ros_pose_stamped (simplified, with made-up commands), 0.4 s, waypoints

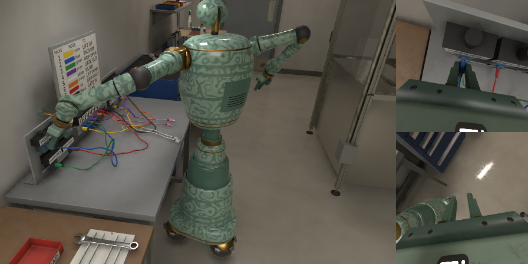R 105 -483 152, 49 0 -87, 1 -100 0, 26. L 37 843 169, 33 33 -89, 71 -71 0, 16. Base. Camera -1145 1042 827, 68 -56 -47, -61 -79 5
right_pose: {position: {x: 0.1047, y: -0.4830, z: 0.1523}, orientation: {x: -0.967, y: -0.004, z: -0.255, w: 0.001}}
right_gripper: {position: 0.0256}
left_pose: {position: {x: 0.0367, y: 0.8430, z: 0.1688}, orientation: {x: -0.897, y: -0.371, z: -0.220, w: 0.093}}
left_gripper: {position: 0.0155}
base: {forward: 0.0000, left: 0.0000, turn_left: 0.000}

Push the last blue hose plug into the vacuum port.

right_pose: {position: {x: 0.1064, y: -0.4820, z: 0.1526}, orientation: {x: -0.968, y: -0.004, z: -0.250, w: 0.001}}
left_pose: {position: {x: 0.0486, y: 0.8544, z: 0.1688}, orientation: {x: -0.897, y: -0.370, z: -0.222, w: 0.092}}
left_gripper: {position: 0.0000}
base: {forward: -0.0001, left: -0.0002, turn_left: 0.001}
